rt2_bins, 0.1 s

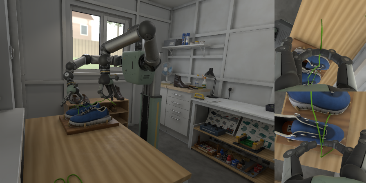R 563 -12 898, -14 53 -84, 96 27 0, 16, tips 0 -18 129, 23 102 129, 0 16 130, -23 102 129. L 462 315 998, 3 25 -97, 90 41 13, 0, tips 0 9 130, 23 -81 144, 0 -6 132, -23 -78 145. Base. Camera 821 1224 1216, -53 -83 -17, -85 53 5

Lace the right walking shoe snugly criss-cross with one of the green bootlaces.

0 128 127 130 128 126 133 222 128 128 128 128 128 128 128 128 128 128 128 128 129 125 128 127 127 135 255 128 128 128 128 128 128 128 128 128 128 128 128 128 128 128
